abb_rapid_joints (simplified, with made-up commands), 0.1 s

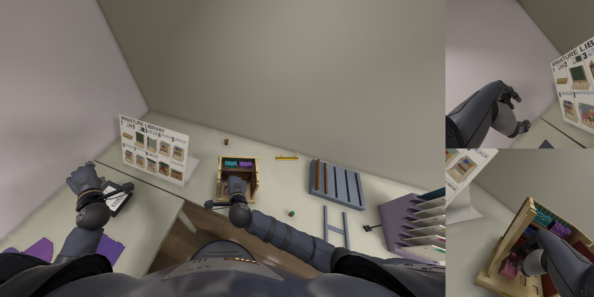R joints 7 23 -63 115 -33 -75 79, 405 -29 78, 30 11 -95, 95 -11 29, 0, tips 16 38 125, 16 58 125, 7 44 65, -10 41 58, -22 41 52. L joints -34 24 16 129 -42 -46 70, 400 478 220, 54 45 -71, -54 -45 -71, 28, tips 14 -18 124, 15 -76 126, 6 -44 74, -10 -40 66, -21 -39 60. Torso joints 798. Base. Head 0 52. Camera 125 0 722, 61 0 -79, 0 -100 0
T_ROB_R: MoveAbsJ [7.1,22.7,-63.3,115.0,-33.2,-74.6,78.6], v10, fine, tool0;
T_ROB_R: g_MoveTo 0.0;
T_ROB_R: Set_thumb [15.6,37.9,124.6];
T_ROB_R: Set_index [15.9,57.6,124.9];
T_ROB_R: Set_middle [6.8,44.1,64.9];
T_ROB_R: Set_ring [-10.4,41.2,57.6];
T_ROB_R: Set_little [-21.8,41.1,52.1];
T_ROB_L: MoveAbsJ [-34.0,23.6,16.2,129.4,-41.9,-45.9,70.5], v10, fine, tool0;
T_ROB_L: g_MoveTo 27.5;
T_ROB_L: Set_thumb [14.4,-17.6,124.4];
T_ROB_L: Set_index [14.9,-76.4,125.7];
T_ROB_L: Set_middle [6.3,-43.8,73.8];
T_ROB_L: Set_ring [-9.9,-40.3,65.9];
T_ROB_L: Set_little [-21.2,-38.8,59.9];
Set_torso [798.1];
Set_base [0.0,0.0,0.0];
Set_head [0.1,52.1];

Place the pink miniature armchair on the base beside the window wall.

T_ROB_R: MoveAbsJ [9.1,21.8,-63.7,114.4,-29.8,-77.4,75.9], v80, fine, tool0;
T_ROB_R: g_MoveTo 0.5;
T_ROB_R: Set_thumb [16.2,45.5,122.4];
T_ROB_R: Set_index [16.8,51.4,123.0];
T_ROB_R: Set_middle [6.7,44.0,65.1];
T_ROB_R: Set_ring [-10.1,41.0,57.9];
T_ROB_R: Set_little [-21.3,40.7,52.3];
T_ROB_L: g_MoveTo 27.3;
T_ROB_L: Set_thumb [14.5,-17.6,124.4];
T_ROB_L: Set_index [15.3,-75.9,125.7];
T_ROB_L: Set_middle [6.3,-44.0,73.5];
T_ROB_L: Set_ring [-9.9,-40.4,65.9];
T_ROB_L: Set_little [-20.9,-38.7,59.9];
